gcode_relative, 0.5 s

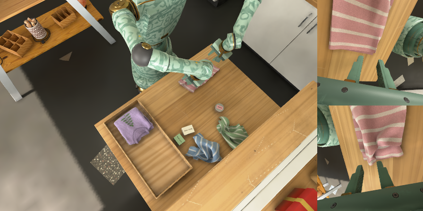R 515 -121 73, -33 -4 -94, 93 13 -33, 30. L 484 108 67, -33 -4 -94, -93 -14 33, 30. Base. Camera 815 -543 1011, -28 20 -94, 61 79 -1

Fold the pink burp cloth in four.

T1 G91 G1 X12.2 Y11.5 Z37.5 A2.0 B-13.3 C-0.3 S30.1
T2 G91 G1 X8.1 Y0.4 Z40.9 A1.6 B-13.1 C-0.1 S30.5
